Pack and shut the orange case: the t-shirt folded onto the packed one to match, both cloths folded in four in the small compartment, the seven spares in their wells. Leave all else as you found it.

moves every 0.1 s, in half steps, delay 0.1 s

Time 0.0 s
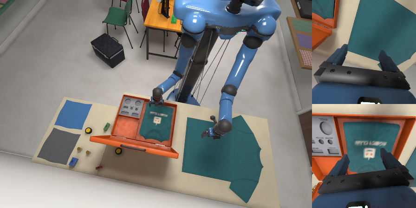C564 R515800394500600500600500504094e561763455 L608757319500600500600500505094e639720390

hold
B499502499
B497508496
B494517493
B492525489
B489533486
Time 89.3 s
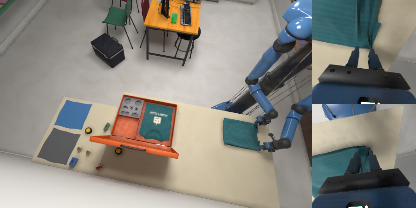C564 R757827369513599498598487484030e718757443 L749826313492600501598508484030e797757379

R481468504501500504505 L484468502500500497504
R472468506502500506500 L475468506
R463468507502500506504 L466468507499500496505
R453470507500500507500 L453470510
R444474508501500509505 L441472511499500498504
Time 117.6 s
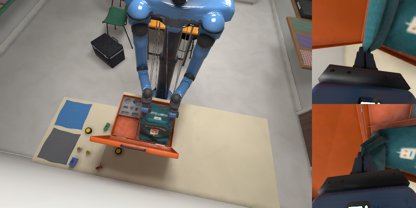C564 R491782354490581442513559580008e482757465 L542782346490581442513559580008e585757448

R508534541 L508534541504500499500
R504522526 L506520525
L501506509
hold
hold
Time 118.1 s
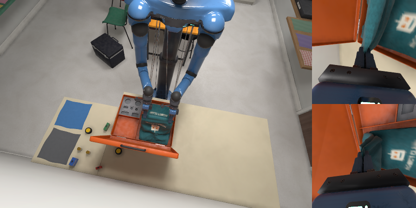C564 R493787361491582443513558581008e481757470 L543787353490582443513558581008e588757453

hold
hold
hold
hold
hold
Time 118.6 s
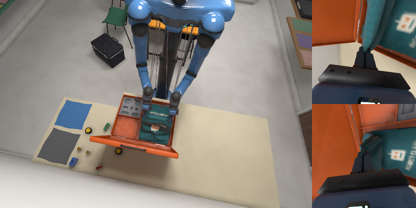C564 R493787361491582443513558581008e481757470 L543787353490582444513557581008e588757453

hold
hold
R504516519 L504516519
R507532540503500500500 L507532540502500499500
R507536547503500500500 L507536547
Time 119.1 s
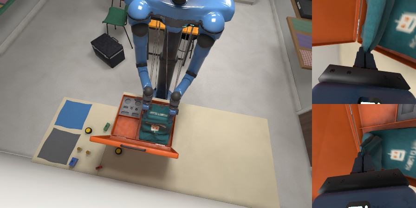C564 R493789362491582443513557581008e481757472 L544789354490582444513557581008e589757455

R509536546503500500500 L509536546503498500500
R509536543504500499500 L509536543
R507536540 L507536540504500499500
R505536538 L507536537
R505536538504500499500 L507536537503500500500
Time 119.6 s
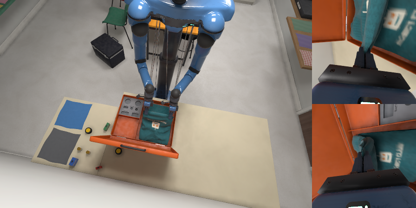C564 R495800376491583446514555582008e476756484 L546800367491584446513555583008e597756465

R507534537 L505534538503500500500
R507532540 L505530538
R507530537502498499500 L507530537504500499500
R506530535504498499500 L506530535
R506528532504500499500 L505530534
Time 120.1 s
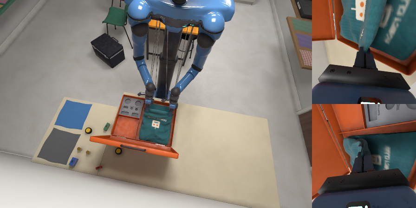C564 R497809386491585448514553584008e472754491 L547809377491585448514553584008e603754471

R505528531 L505528531503500500500
R505526531503500500500 L507526530504500499500
R504524529504500499500 L506524528
R504522526 L504522529
R504522526 L504522526503500500500
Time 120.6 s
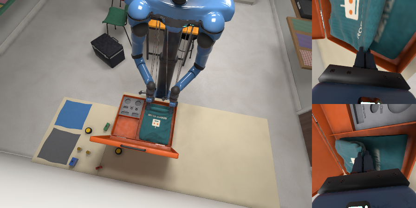C564 R498817394491586450514551585008e469753495 L549817386492586450514551585008e608752473

R504522526503498500500 L505520524504500499500
R505520524504498499500 L505520524
R504518522 L504518522
R502516520 L502516520503500500500
R504516519502500499500 L504516519
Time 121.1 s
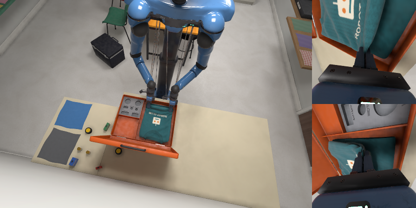C564 R499822401492587451514549586008e466752497 L550822392492587451514549586008e611751474

R503514518 L504514519
R503512518503500500500 L503514518502500499500
R503514518 L502514516
R503514515503500500500 L503512515503500500500
R502512513 L503510515503500500500
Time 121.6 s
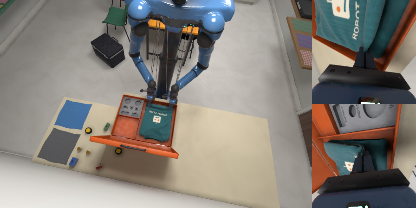C564 R500826405492588453514548587008e463751497 L551826397492588452514548586008e614751474

R503510515502500499500 L502510513
R503510515 L502510513502500499500
L501506509
R500502503503500500500
hold
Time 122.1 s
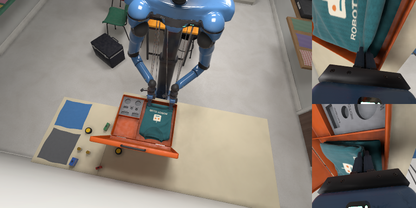C564 R501829408492588453515547587008e462751497 L551829400492588453514547587008e615750473

hold
hold
R499490496 L499492496
R500480490 L500482490
R499478486 L501478487
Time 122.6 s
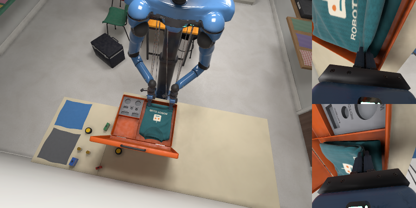C564 R500828408492588454515547587008e462751497 L551828399492588453514547587008e615750473

R498478484 L498478484
R497476482 L497476482
R496474481 L496474481
R495472479 L496472478
R497468475 L496468474
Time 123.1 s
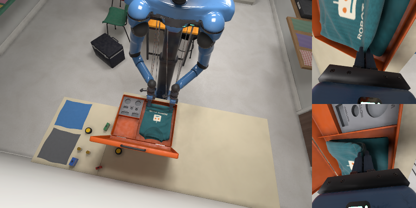C564 R500821403492589454515547587008e466752497 L550821394492588454515547587008e612751475

R497466472 L494466472
R495464469 L495462469
R493460466 L494458465
R492454461 L493456463
R492452459 L492454459
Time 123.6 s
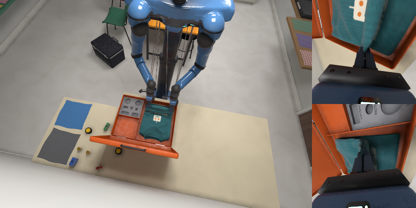C564 R498810394492588454515547587008e471754493 L549810386492588454515547587008e605753472

R493450456 L494450455
R492448451 L492446451
R492446449 L492446449
R490444445 L490444445
R489444444 L489444444
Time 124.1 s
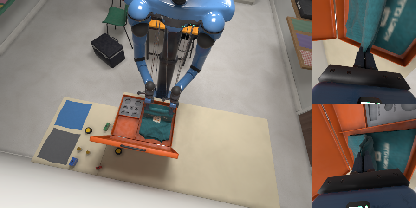C564 R496796381492588454514547587008e477757481 L547796372492588454515547587008e595756463

R490442443 L490442443
R489442441 L491442440
R488442439 L491442440503498500500
R490444438503500500500 L491444440
R491446440 L488446439502500499500
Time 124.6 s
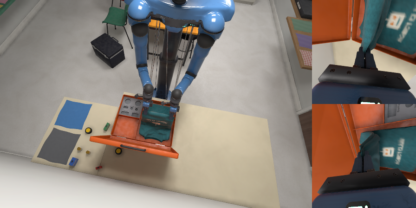C564 R494782366492589454515547587008e482757466 L544782358492589454514546588008e586757450

R490448443503500500500 L489448441503500498500
R489448444 L490450443
R490452445503500498500 L490452445503500500500
R491456450 L491454450
R491458454503500500500 L493458453503500500500
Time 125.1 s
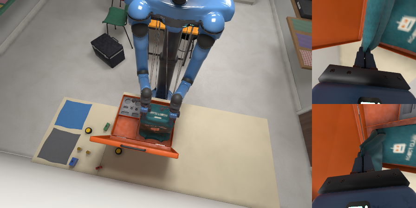C564 R491767348493590457515544589008e485753441 L541767340493590457514544589008e575753426

R493462456 L494462458
R492464459503500500500 L492464459502500499500
R493468463 L493470463
R494472468 L495472466502500499500
R495474469502500499500 L495474469
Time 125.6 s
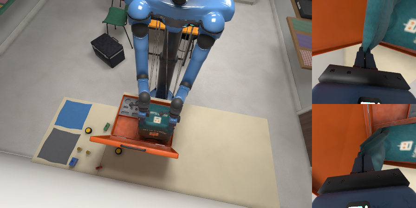C564 R489757337493591459515542590008e486747427 L539757328493591458515542589008e570747413

R494474472 L494474472
R494476475 L496476474503500500500
R495480476503500500500 L495480476
R498488487 L498488487
R500496497500500500500
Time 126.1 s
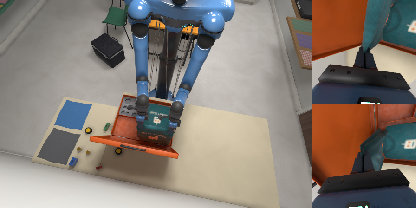C564 R487751329493592460515540590008e486742419 L538751321493591460515540590008e568742405

hold
L500496503
hold
hold
hold
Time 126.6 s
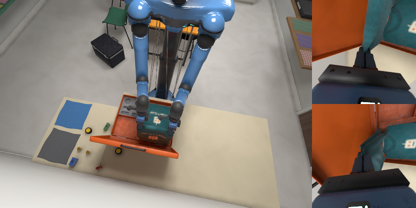C564 R487751329493591460515541590008e486742419 L538751321493591460515541590008e568742405

hold
hold
hold
hold
hold
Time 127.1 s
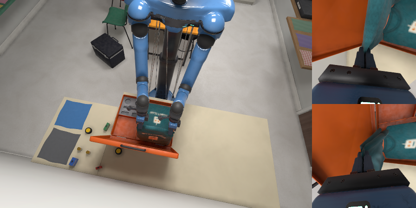C564 R487751329493591460515541590008e486742419 L538751321493591460515541590008e568742405

hold
hold
hold
R500506500 L501506502
R498512501 L501512502
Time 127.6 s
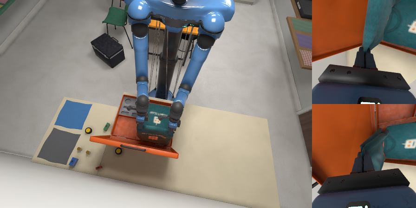C564 R487751329493591460515541590008e486742419 L538751321493591460515541590008e568742406

R500514503 L501516502
R501514502 L501516502
R501516502 L501516502
R500516503 L500514503
R500514503 L500514503
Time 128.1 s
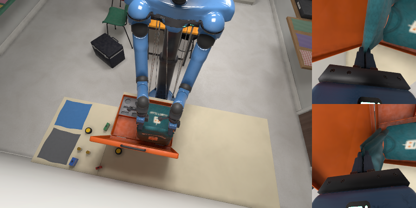C564 R487755329493591460515541590008e485743421 L538755321493591460515541590008e569743407

R501514504 L501514504
R501514504 L501514504
R501514504 L501514504
R502514506 L502514506
R500514507 L502514506
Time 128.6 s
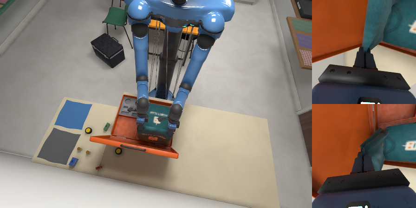C564 R488760330493591460515541590008e485745424 L538760322493591460515540590008e570745410

R501512512 L501512512
R503512518 L503512518
R504510526 L504510526
R505510534 L505510534
R507510540 L507510540498500501500
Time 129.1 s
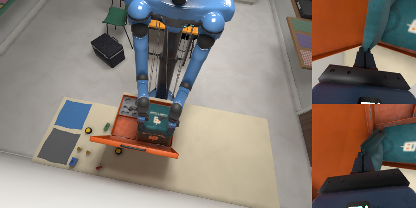C564 R488764335493591460515541590008e485748430 L539764326493591460515541590008e571748415

R507510544498500501500 L509510543
R507512544 L509512543497498500500
R508516541 L508514541
R508518541497500500500 L506516542
R508518541 L506518542498500501500
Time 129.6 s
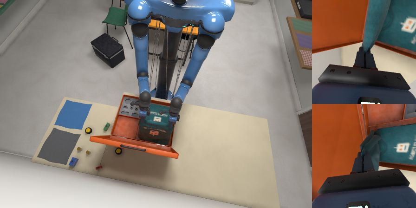C564 R490767346493591458515542589008e485753442 L541767338493590458514543589008e576753427

R506518542497498500500 L508520541496500501500
R507520544498498501500 L509522543
R507524544498500501500 L507522544497500500500
R507526544498500501500 L507524544
R507528544497500500500 L507530544498500501500
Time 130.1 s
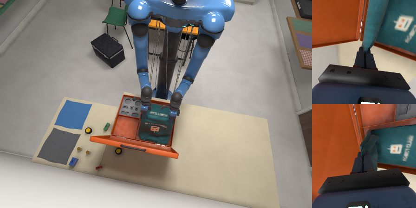C564 R492773358493589456515545588008e484756456 L543773350493589455514545588008e582757441

R507532544497500500500 L507532544
R507534544 L507534544498500501500
R509536543498500501500 L507536544
R508536541 L508536541
R507536540 L507536540
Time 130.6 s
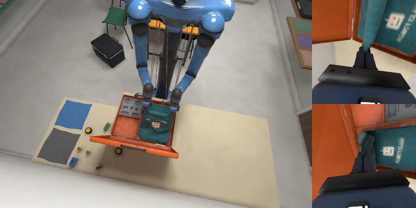C564 R494782369492588454515547587008e481757469 L545782361492588454514547587008e588757452

R505536538 L507536537
R506534535 L506534535
R504520522 L504520522
hold
hold
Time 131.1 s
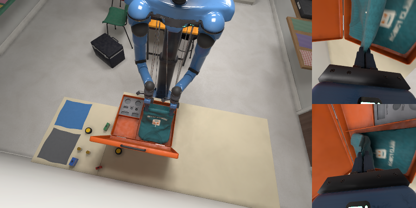C564 R496790378492588453514547587008e478757480 L546791370492588454514547587008e594757462

hold
hold
R500500500 L500500500
R500500500 L500500500
hold
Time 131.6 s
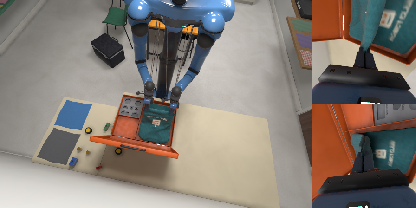C564 R496791378492588454515547587008e478757480 L546791370492589454514547587008e594757461

hold
R502516513 L502516513
R504532529 L504532529
R506536535 L506536535
R506536535 L507536534
